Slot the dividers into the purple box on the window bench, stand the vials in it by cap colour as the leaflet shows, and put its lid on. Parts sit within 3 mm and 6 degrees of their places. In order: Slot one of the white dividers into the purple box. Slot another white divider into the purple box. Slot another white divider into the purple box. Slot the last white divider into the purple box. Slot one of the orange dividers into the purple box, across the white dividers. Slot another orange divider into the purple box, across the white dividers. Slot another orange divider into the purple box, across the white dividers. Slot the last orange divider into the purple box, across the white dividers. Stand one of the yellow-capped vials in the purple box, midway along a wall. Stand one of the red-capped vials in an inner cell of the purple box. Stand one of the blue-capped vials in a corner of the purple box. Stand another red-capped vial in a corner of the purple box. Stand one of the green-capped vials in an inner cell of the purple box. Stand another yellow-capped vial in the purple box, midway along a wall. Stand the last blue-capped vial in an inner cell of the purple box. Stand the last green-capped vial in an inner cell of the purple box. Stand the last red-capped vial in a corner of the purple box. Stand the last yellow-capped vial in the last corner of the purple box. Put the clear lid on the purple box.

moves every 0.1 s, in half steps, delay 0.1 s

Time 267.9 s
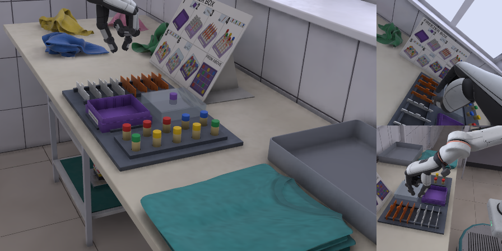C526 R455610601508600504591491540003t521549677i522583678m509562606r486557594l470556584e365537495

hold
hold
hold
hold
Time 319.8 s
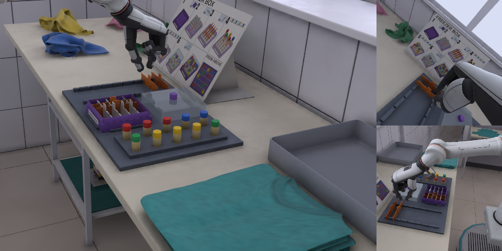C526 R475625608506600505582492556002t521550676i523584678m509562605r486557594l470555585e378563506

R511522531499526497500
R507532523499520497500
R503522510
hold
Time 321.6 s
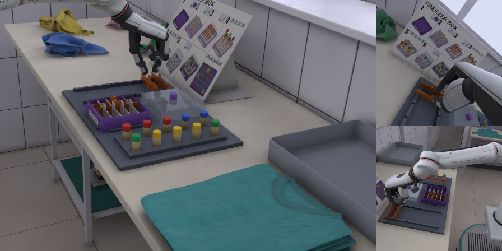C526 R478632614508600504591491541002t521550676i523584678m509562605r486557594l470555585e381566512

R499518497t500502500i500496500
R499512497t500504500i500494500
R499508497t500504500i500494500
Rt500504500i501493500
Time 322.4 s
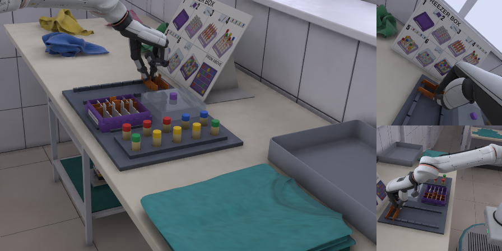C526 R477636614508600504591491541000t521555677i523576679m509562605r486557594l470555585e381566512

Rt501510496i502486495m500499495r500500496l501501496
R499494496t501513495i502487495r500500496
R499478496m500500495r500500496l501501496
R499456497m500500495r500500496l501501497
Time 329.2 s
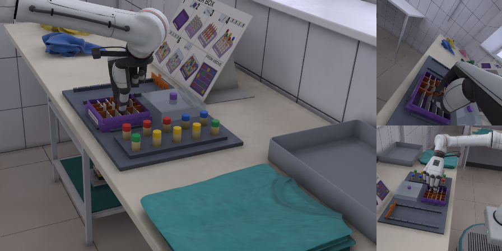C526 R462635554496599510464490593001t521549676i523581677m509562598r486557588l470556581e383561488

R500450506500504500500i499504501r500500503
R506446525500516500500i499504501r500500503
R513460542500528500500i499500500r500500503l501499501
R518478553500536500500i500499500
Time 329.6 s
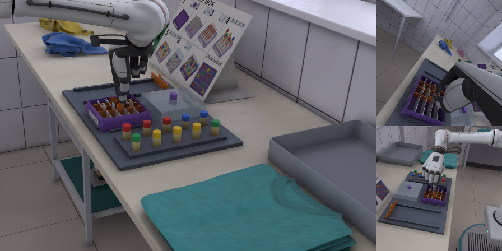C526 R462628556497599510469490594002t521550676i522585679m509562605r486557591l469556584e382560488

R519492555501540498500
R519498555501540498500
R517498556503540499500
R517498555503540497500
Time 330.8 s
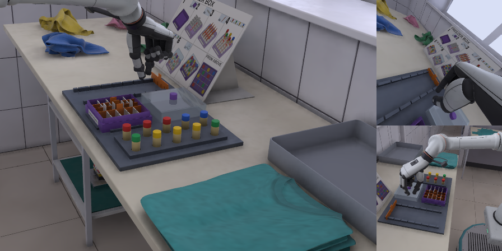C526 R476625593503600508552492585002t521550676i522584679m509562605r486557593l470555584e378560496

R520498558501538496500
R520498558501540496500
R520498558499540496500
R519500555499538497500
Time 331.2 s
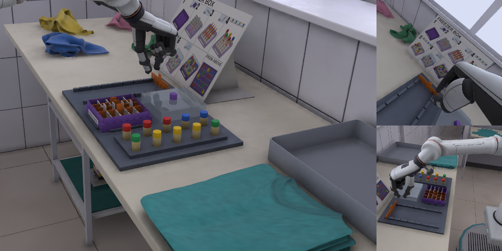C526 R481625607505600507577492563002t521550676i522584679m509562605r486557593l470555584e382564507

R518506553499536497500
R515520541499528497500
R509532530499520496500
R506524515501512496500
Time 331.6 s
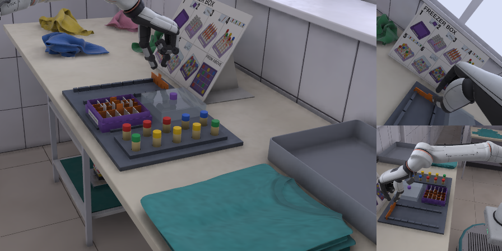C526 R485628617507600504590492544002t521550676i522584679m509562605r486557593l470555584e386570517

R501508503501504498500
hold
R499498497
R499500497
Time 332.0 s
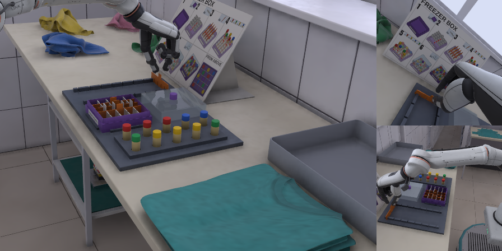C526 R486630619508600504591491541002t521550676i522584679m509562605r486557593l470555584e386571518

R499508497
R499516497
R499520497
R499518497t500502501i501496500
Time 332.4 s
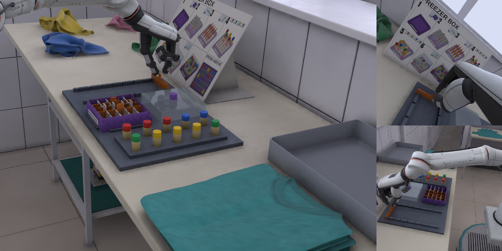C526 R485633619508600504591491541002t521550676i522584679m509562605r486557593l470555584e386571518

R499514497t500504500i501494500
R499506497t500505500i501494500
R499500497t500506500i501493500
hold
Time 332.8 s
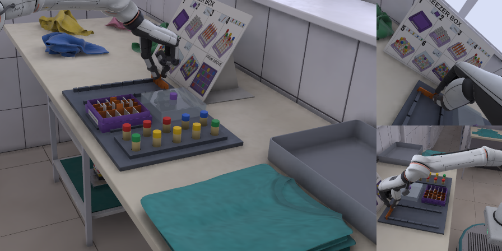C526 R485636619508600504591491541000t521555677i523578679m509562605r486557593l470555584e386571518

Rt500505500i500496499
Rt500503498i500494498
Rt501508497i502490497m500500497r500500497l500501497
Rt501512495i502485495m500499495r500500496l501500496
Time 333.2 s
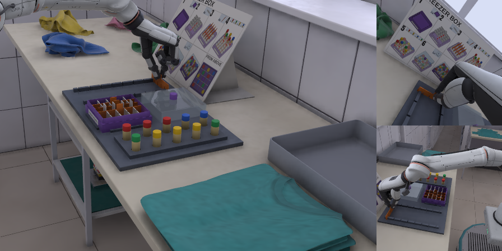C526 R485636619508600504591491541000t521556677i523575679m509562604r486557593l470555584e386571518

R501496498r500500496l501501496
R499478497t501514495m500500495r500500496l501501496
R499456496m500500495r500500496
R499430496t501513496i502487495r500501496l500501497
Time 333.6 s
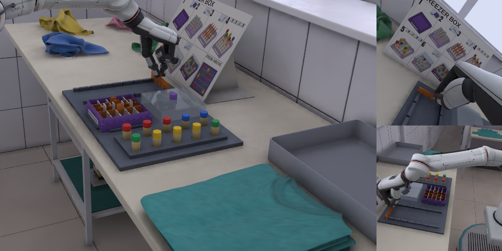C526 R485633619508600504591491541000t521557676i523574679m509562599r486557588l470557579e386571518

R498420493500496500500m500500496r500501496l500501497
R492432474500484500500m500500496r500501496l500501497
R486454455500474500500
R484478442500468500500m500501496r499501497l500501497
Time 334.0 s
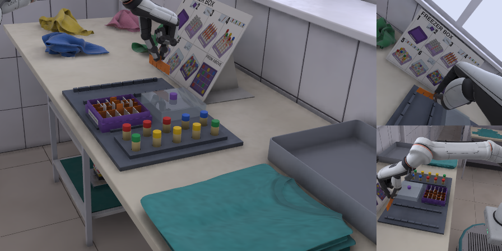C526 R484619615508600504587491548000t521557676i523574678m509562593r486558583l470558575e385569516

R483492439501464498500
R483498439501462498500
R483498437500462500500m500501498r500502498l500501499
R483498437500464500500
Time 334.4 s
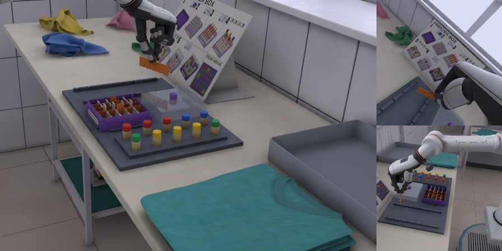C526 R481617603509599506571489569000t521557676i523574678m509563590r486559581l469559573e380562503

R483498437500464500500
R483498439500464500500
R483500439500464500500
R483500439498462499500
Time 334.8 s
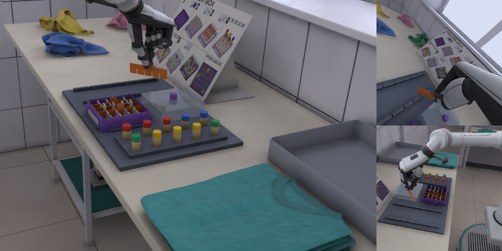C526 R477617589509599508547488588000t521557676i523574678m509564589r486560579l469560572e375559493

R483498439497462501500
R483500439499464502500
R483500439499464502500
R483500439497462501500
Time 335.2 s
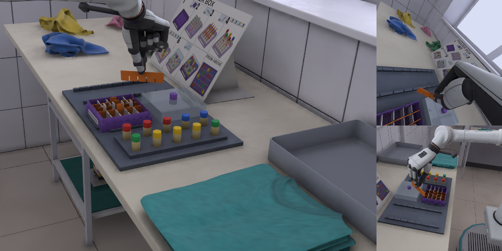C526 R473617576508599510520488597000t521557676i523574678m509564589r486560579l469560572e374558489

R482500441497462501500
R482502441497464501500
R483502439497464501500
R483500439496462501500
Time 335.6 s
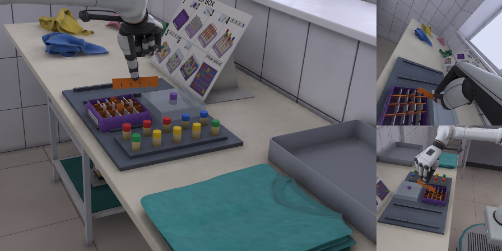C526 R470617566508599512496489599000t521557676i523574678m509564589r486560579l469560572e375558488

R483502439495462502500
R484504442497464503500
R485508446497468503500
R487520458495474502500
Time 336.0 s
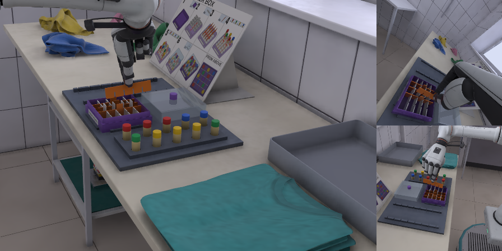C526 R466618552506599513467490594000t521557676i523574678m509564589r486560579l469560572e379559486

R489530469495480502500
R493524483
hold
R499500497
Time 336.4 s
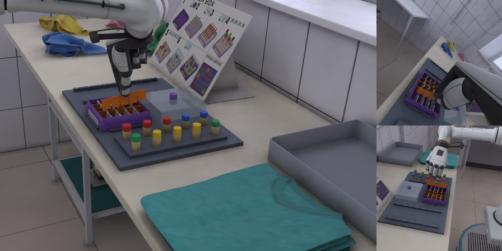C526 R464623548504599512459491591000t521557676i523574678m509564589r486560579l469560572e380559486

hold
hold
R499506497504504501500
R499512496506508502500
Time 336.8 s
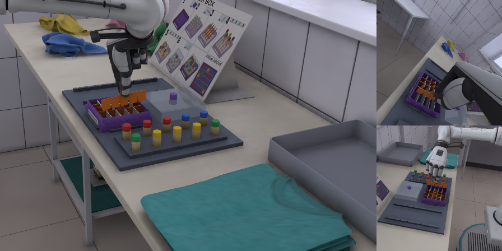C526 R464623548503599512460490591000t521557676i523574678m509564589r486560579l469560572e381559486

R498514495506506502500
R497512497
R498512499
R498512499
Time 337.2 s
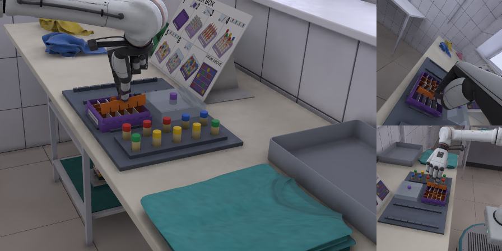C526 R464626548503599514463488592000t521557676i523574678m509564589r486560579l469560572e380559485

R495508496
R493504496
R495504496499500502500
R500508500496500505500
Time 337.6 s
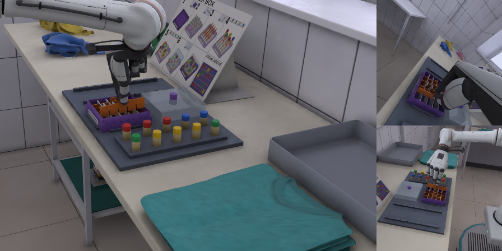C526 R463628547502599514463488592000t521557676i523574678m509564589r486560579l469560572e379559485

R504512501496500507500t502513496i502487496r499501500
R506516502495500509500
R506520502496500507500
R503524503498500506500t502510497i502490497
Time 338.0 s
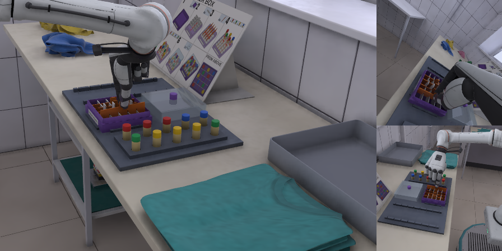C526 R464631547497599511463489592000t521557676i523574679m509564588r485561580l469560572e383560486

R500520500t501504499i501497499
R501516498t500500499i500501500
Rt499499499i499502500
R499502497t500499499i499504500
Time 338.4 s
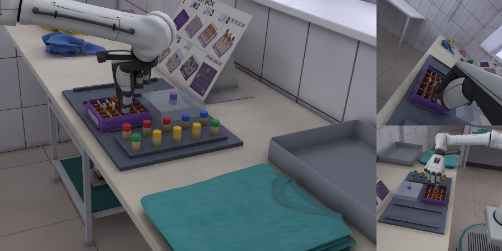C526 R465635548495599511463488592000t521554676i524574678m509564588r485561580l469560572e386561487

Rt500499500i499505500
Rt500496500i498511500m500499503r500499502l500499502
Rt500494500i497519501m500499508r500500505l500500504
Ri498516500m500498508r500498505l501498505
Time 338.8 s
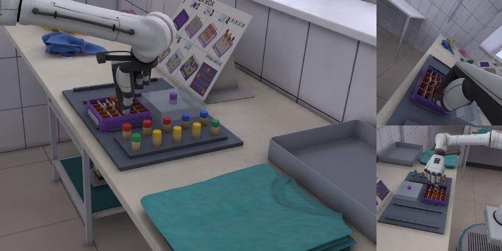C526 R465636548495599510463489592000t521552676i522582679m509563592r485560582l468559574e386561487

Ri500503499m500500504r500498509l502497508
Rt501493501m500497506r500498508l501497506
Rt500492502m500498506r500499507l500500504
R498496499t500492502l500500503
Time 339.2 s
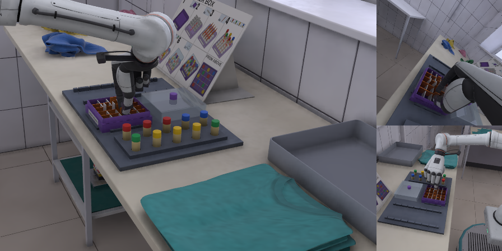C526 R465635548495599511463488592000t522551675i523582677m509560601r486558592l469556582e386561487

R498478499i499503501m499501503
R499460496t500486502i498509501m499501502r500500501
R512450479t500484501i498516501m500501502l501499501
R529454459498498499500t500487500i499515500m500501502
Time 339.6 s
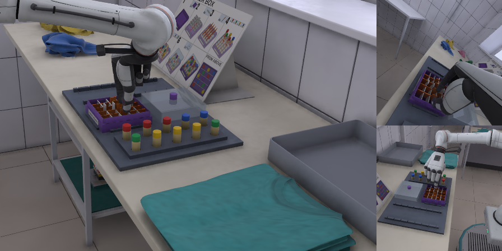C526 R465630547496599511463489592012t521541677i522587678m509561604r486557593l469556584e385561487

R543472441496498499500t500495499i500509500
R554492430494498498500
R558500423494498500500t500502500
R558502423494498500500
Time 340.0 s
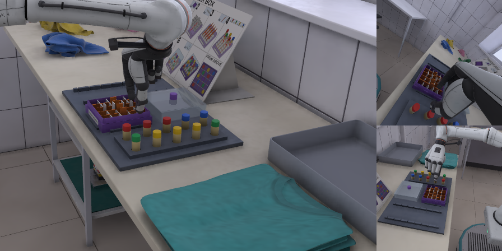C526 R477625532497600508462492592026t522533676i522599678m509562605r486557594l470555585e394565485

R556504424494498498500
R552506429492498497500
R540518444
R524528466
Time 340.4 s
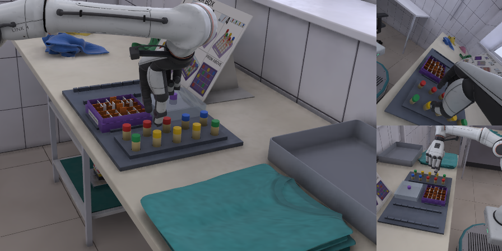C526 R487626518498600505461495592026t521534677i522599678m509562605r486557594l470555585e402569482

R510522484
hold
hold
R498498499
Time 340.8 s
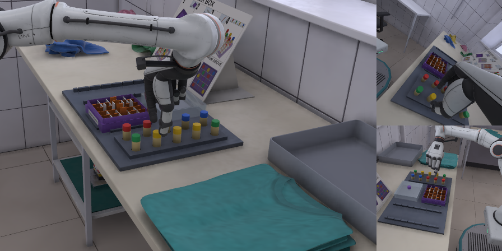C526 R489630515498600504461496592026t522534677i522599678m509562605r486557594l470555585e405571481

R498500499t500504500i500497500
R499510497t500506500i500495500
R497518497i500495500
R496520499t500505500i500495500
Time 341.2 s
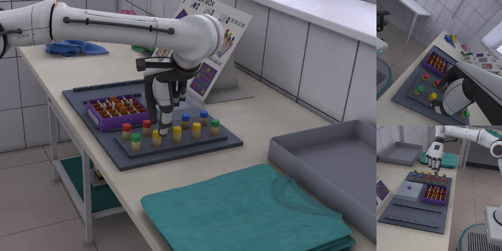C526 R489632515498600503461496592019t522539677i522595678m509562605r486557594l470555585e405571481

R498514499t500505500i500495500
R498510499t500505500i500495500
R498510499t500505500i500494500
Rt500505500i500494500
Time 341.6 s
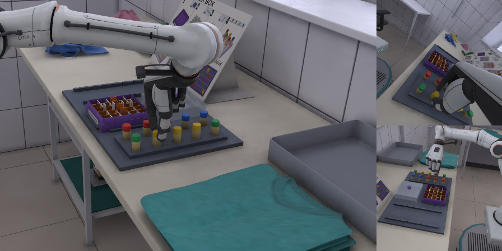C526 R489635515498600503461496592011t522544677i522590678m509562605r486557594l470555585e405571481

R498500499t499505500i500494500
Rt499505500i500494500
Rt500502499i500497499
R498500499t501504498i501496498m500500497r500500497l501501497
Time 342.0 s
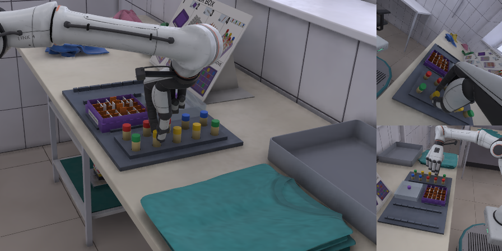C526 R489635515498600503461496592005t521547678i522586679m509562605r486557594l470555585e405571481

Rm500500495r500500496l501500496
Rr500500496l501500496
Rm500500496r500500496l500501497
R498494499m500500496r500501497
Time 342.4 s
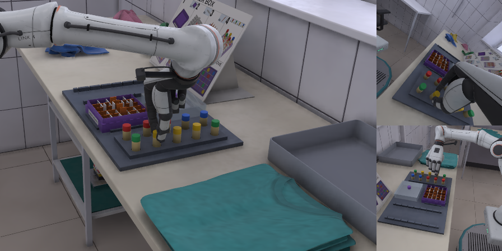C526 R489636515498600503461496592005t522547676i523585678m509562600r486557589l470556580e405571481

R498478499
R498456499
R497432501
R494422511r500501498l501500499
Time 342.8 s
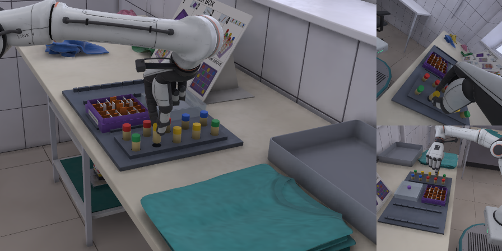C526 R489627515498600504461496592005t522547676i523585678m509562597r486558588l470557579e405571481

R484436541498498499500
R471460573497496501500
R464482593499494502500
R459494600500494500500
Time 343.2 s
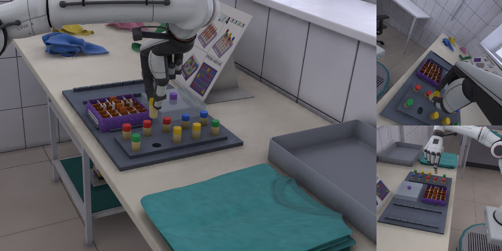C526 R485618526498600503459497591005t522547676i523585678m509562597r486559586l470557578e404570484

R459498602500494500500
R459498600502494501500
R462500599
R462502593503496499500
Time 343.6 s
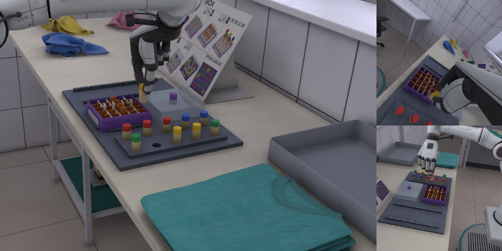C526 R476618550497600502455497589005t522547676i523585678m509562597r486559586l470557578e400569493

R468512574503496499500
R479522550
R490518524
hold
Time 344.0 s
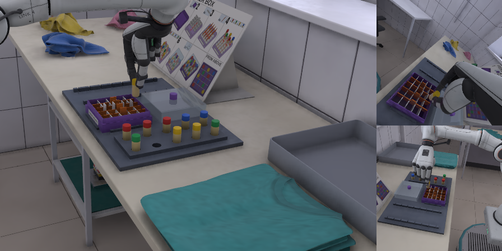C526 R471621562497600501453497588005t522547676i523585678m509562597r486559586l470557578e398569496

hold
hold
R501504498503500499500
R501510496
